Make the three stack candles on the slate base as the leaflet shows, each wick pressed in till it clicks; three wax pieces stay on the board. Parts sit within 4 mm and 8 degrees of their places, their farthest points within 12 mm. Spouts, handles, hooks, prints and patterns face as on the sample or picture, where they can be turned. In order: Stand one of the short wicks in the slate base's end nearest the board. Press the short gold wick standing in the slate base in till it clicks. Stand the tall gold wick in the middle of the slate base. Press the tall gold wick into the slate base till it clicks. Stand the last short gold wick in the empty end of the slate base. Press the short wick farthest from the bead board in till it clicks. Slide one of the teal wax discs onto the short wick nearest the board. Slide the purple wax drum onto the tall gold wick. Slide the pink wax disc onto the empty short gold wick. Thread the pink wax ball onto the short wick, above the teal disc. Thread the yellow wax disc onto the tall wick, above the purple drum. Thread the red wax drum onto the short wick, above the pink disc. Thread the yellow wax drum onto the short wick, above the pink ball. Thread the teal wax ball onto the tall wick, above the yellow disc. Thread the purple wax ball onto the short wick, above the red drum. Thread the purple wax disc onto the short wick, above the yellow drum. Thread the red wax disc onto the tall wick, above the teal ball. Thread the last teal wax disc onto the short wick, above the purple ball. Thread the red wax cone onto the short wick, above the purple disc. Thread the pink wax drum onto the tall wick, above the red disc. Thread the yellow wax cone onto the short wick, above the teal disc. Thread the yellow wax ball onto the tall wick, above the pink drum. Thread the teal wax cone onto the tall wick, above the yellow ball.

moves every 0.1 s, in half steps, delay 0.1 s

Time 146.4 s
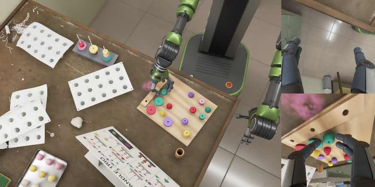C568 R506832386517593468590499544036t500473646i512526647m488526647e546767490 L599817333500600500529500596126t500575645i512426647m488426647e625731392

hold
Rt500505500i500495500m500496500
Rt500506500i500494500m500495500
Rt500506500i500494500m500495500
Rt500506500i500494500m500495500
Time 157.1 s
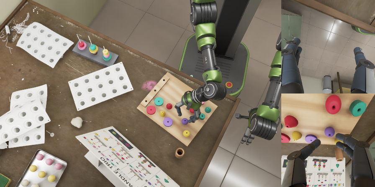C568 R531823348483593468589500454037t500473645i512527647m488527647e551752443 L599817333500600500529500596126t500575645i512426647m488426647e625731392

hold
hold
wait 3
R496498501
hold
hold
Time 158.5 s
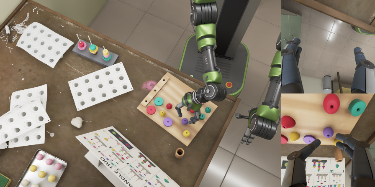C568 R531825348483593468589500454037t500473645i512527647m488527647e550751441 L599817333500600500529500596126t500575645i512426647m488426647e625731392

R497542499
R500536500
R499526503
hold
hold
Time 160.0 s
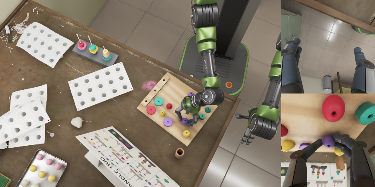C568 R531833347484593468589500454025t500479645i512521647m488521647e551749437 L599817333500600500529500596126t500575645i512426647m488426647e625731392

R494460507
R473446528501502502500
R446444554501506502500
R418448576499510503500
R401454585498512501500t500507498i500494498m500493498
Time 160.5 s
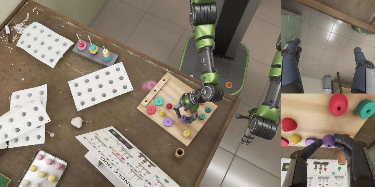C568 R526826351482593469588501452025t500479645i512521647m488521647e548755447 L599817333500600500529500596126t500575645i512426647m488426647e625731392

R391460587500512500500t500508497
R386464587500512500500t500509497i500493498m500492498
R383468586500512500500
R383468586500514500500
R383468586500514500500t500507498i500495499m500493498
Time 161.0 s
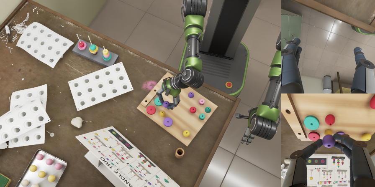C568 R504818368481593470584500445024t500480645i512521646m488521647e542761462 L599817333500600500529500596126t500575645i512426647m488426647e625731392

R382468588501514502500t500506498m500494498
R382470588501512502500i500496499
R382468586499512503500
R383470586498512501500
R383468586498512501500
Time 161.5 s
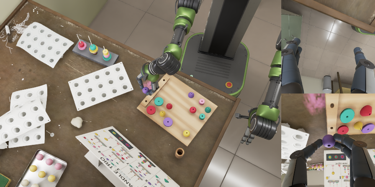C568 R480812384478593471579500438024t500479645i512521647m488521647e538764471 L599817333500600500529500596126t500575645i512426647m488426647e625731392

R383470586500514500500
R383468586500514500500
R383468586500514500500
R383468586501512502500
R383468586501512502500
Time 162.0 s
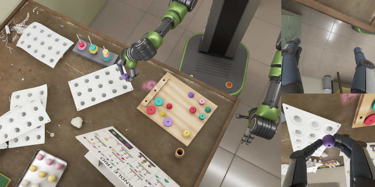C568 R456806401476593473573499432024t500479645i512521647m488521647e532764473 L599817333500600500529500596126t500575645i512426647m488426647e625731392

R383468586500512500500
R383468586500514500500
R383468586500514500500
R383468586501512502500
R383468584501512502500
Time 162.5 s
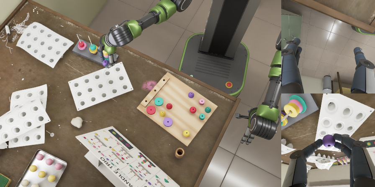C568 R432801417475593475567498426024t500479645i512521647m488521647e523761473 L599817333500600500529500596126t500575645i512426647m488426647e625731392

R383468584501512502500
R383470584501512502500
R393476594501512502500
R407486606501514504500
R427496620501514502500t500506499
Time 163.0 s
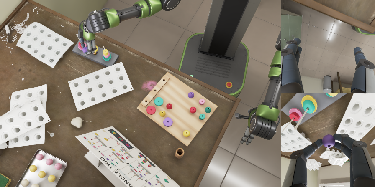C568 R409796434472593477561499421024t500479645i512521647m488521647e510757473 L599817333500600500529500596126t500575645i512426647m488426647e625731392

R446504623501512502500
R464506609503510501500
R477508589503508501500t500506498
R490504556
hold
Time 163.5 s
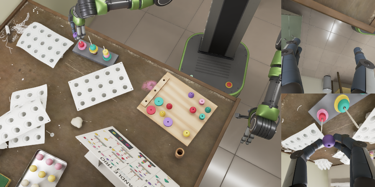C568 R399797455470593480555500416024t500479645i512521647m488521646e506756479 L599817334500600500529500596126t500575645i512426647m488426647e625731392

R500498511
hold
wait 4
R504496500
hold
hold
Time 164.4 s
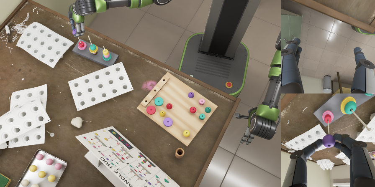C568 R398797457470593481554500416024t500479645i512521647m488521646e506756479 L599817333500600500529500596126t500575645i512426647m488426647e625731392

hold
hold
R503506501
R502516499
R502524499
R503530501
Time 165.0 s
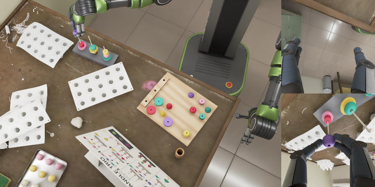C568 R398799456470593481554500416024t500479645i512521647m488521646e507757479 L599817333500600500529500596126t500575645i512426647m488426647e625731392

R503542501
R503556503
R503574501
R503584501
R503578501
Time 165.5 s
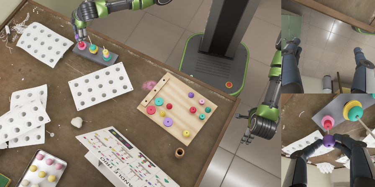C568 R398811457470593481554500416024t500479645i512521647m488521646e507757479 L599817333500600500529500596126t500575645i512426647m488426647e625731392

R503558501t500505499i500497499m500496499
R503534501t500502500i500499500m500499500
Rt500499500i500501500m500501500
Rt500498500i500502500m500502500
Rt500497500i500504500m500503500
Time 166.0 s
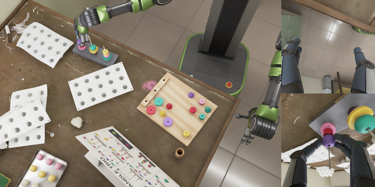C568 R398819456470593481554500416027t500478646i512522647m488522647e507757479 L599817333500600500529500596126t500575645i512426647m488426647e625731392

Rt500496500i500505500m500504500
Rt500496500
Ri500502500
hold
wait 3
R499480498
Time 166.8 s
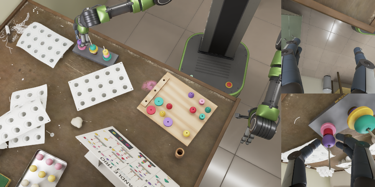C568 R398819456470593481554500416036t500473646i512526647m488526647e507757479 L599817333500600500529500596126t500575645i512426647m488426647e625731392

R496462491500498500500t500499500m500501500
R490446459499492498500
R490440426501484497500t500498500i500502500m500502500
R508440397501478497500
R531442384501474497500t500497500i500503500m500503500
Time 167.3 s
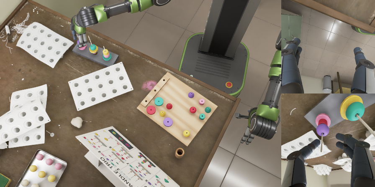C568 R397810447472594479560500420039t500471646i512528647m488528647e504755476 L599817333500600500529500596126t500575645i512426647m488426647e625731392

R561448383501474497500
R580452388503474497500t500497500i500503500m500503500
R593460394503476497500
R598464396503476497500t500497500i500503500m500503500
R602474399501476497500
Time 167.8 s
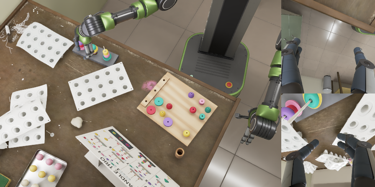C568 R412801425478595477572500431046t500468646i512531647m488531647e511757470 L599817333500600500529500596126t500575645i512426647m488426647e625731392

R606482399501476497500i500502500m500502500
R609492400500476496500
R612500403500476496500
R614510407501476497500
R615520411501478497500
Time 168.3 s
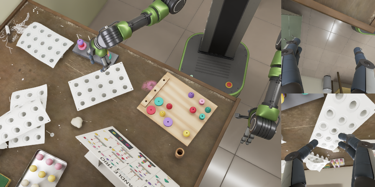C568 R431800407483595475582500442049t500466646i512533647m488533647e518759468 L599817333500600500529500596126t500575645i512426647m488426647e625731392

R617526414501478497500
R617530414501478497500
R617532416501478497500
R617534414501478497500
R617534416501478497500
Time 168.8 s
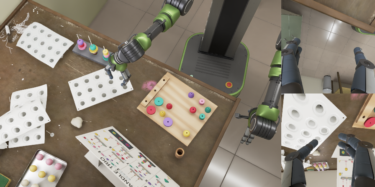C568 R456806388488596474590499457049t500466646i512533647m488533647e528761465 L599817333500600500529500596126t500575645i512426647m488426647e625731392

R617534416501478497500
R617534416501478497500
R615532417500478496500
R615532417500478496500
R615532415500478496500
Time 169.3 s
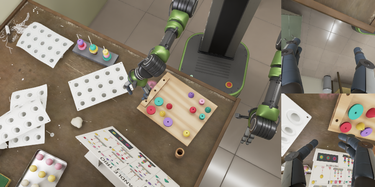C568 R479813371494596474596498471049t500466646i512533647m488533647e533760460 L599817333500600500529500596126t500575645i512426647m488426647e625731392

R615534415501478497500
R615534415503478497500
R613532416503476497500
R608532420503476497500
R589528432502478495500
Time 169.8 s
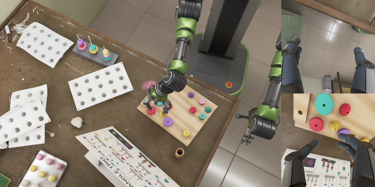C568 R502821354500597476599497486049t500466646i512533647m488533647e538756450 L599817333500600500529500596126t500575645i512426647m488426647e625731392

R567522447502482495500
R540514467
R521506483501494497500
hold
hold
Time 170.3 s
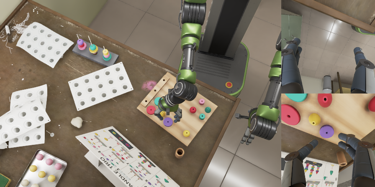C568 R511824347504597477600495494049t500466646i512533647m488533647e539753443 L599817333500600500529500596126t500575645i512426647m488426647e625731392

hold
R499498503
hold
hold
R499498503
R497500503
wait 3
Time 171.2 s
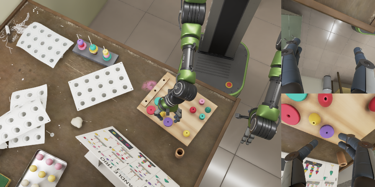C568 R510824347504597477600495494049t500466646i512533647m488533647e539752443 L599817333500600500529500596126t500575645i512426647m488426647e625731392

hold
R499510498
R500524494
R500536494
R500542494
R501542497
